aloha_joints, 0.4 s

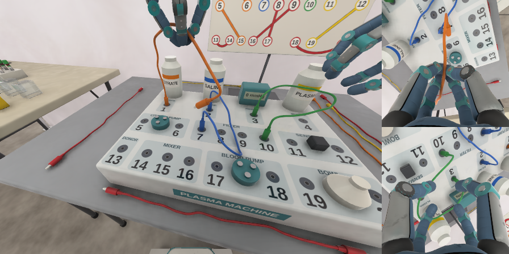R joints 130 79 -145 134 -84 22 -132, 373 -250 982, 24 38 -89, 94 15 32, 42, tips 0 -28 123, 28 0 123, 0 28 123, -28 0 123. L joints 101 34 -78 105 -82 80 -83, 391 13 1032, 8 -8 -99, -99 -11 -7, 0, tips 0 4 122, 5 0 123, 0 -5 122, -5 0 123. Torso joints 454. Base. Head 0 41. Camera 161 0 1055, 75 0 -66, 0 -100 0
[1.764, 0.596, -1.369, 1.828, -1.429, 1.393, -1.449, 0.00, 0.000, 0.004, 0.122, 0.005, 0.000, 0.123, 0.000, -0.005, 0.122, -0.005, 0.000, 0.123, 2.268, 1.382, -2.538, 2.346, -1.459, 0.388, -2.298, 0.33, 0.000, -0.028, 0.123, 0.028, 0.000, 0.123, 0.000, 0.028, 0.123, -0.028, 0.000, 0.123, 0.454, 0.000, 0.000, 0.000, 0.001, 0.716]

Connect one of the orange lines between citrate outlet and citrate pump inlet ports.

[1.607, 0.777, -1.279, 1.955, -1.357, 1.200, -1.544, 0.00, 0.000, -0.030, 0.085, -0.037, 0.000, 0.062, 0.000, 0.037, 0.064, 0.038, 0.000, 0.061, 2.269, 1.382, -2.539, 2.346, -1.459, 0.388, -2.298, 0.33, 0.000, -0.028, 0.123, 0.027, 0.000, 0.124, 0.000, 0.027, 0.123, -0.028, 0.000, 0.123, 0.454, 0.000, 0.000, 0.000, 0.001, 0.716]
